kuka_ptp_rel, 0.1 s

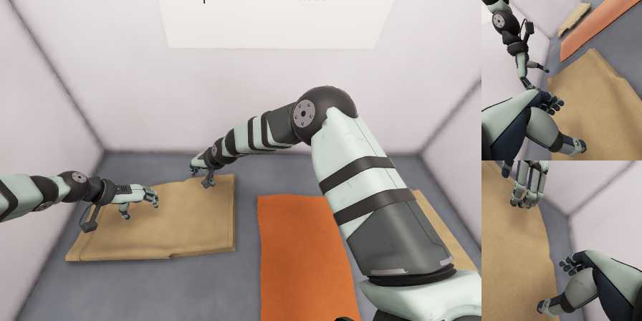R joints 110 4 26 80 5 -2 -39, 604 -42 914, 0 -1 -100, 81 59 -1, 67, tips 13 -1 104, 18 79 105, 3 79 105, -11 80 102. L joints 113 24 19 85 -12 -28 -86, 539 151 917, 1 0 -100, -23 97 0, 67, tips 13 1 104, 18 -79 105, 4 -79 105, -11 -80 102. Torso joints 793. Base. Head -17 49. Camera 131 -22 1524, 63 -19 -75, -29 -96 0

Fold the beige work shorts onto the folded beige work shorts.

R: PTP_REL {A1 -0.22, A2 -0.31, A3 -0.27, A4 -0.36, A5 -1.45, A6 -1.13, A7 -1.91}
R: GRIP(67.6)
L: PTP_REL {A1 -0.03, A2 -0.68, A3 -0.45, A4 0.55, A5 -0.87, A6 -0.98, A7 -1.97}
L: GRIP(67.4)
